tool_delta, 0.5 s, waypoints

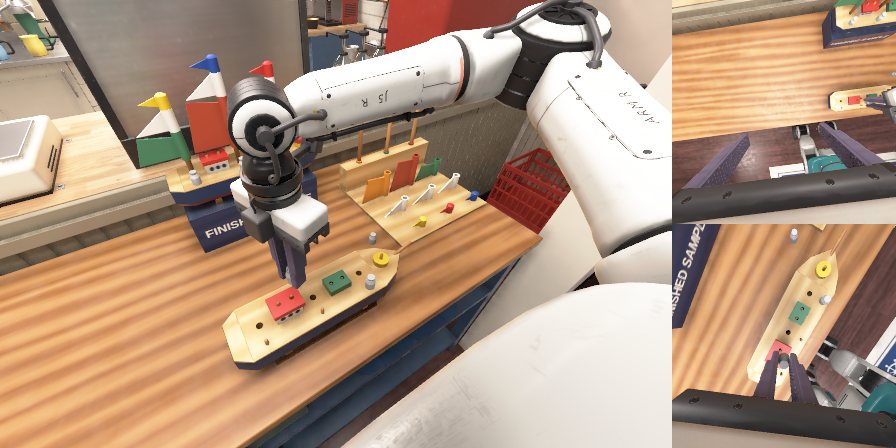R -72 372 267, 1 100 0, 78 0 -62, 19. L -422 31 81, 0 100 0, 84 0 54, 128. Base. Head -32 44. Camera 548, 0 69 72, 100 0 0

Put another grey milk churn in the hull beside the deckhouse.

R420505545500499508481 L500500500500500500500 E501500
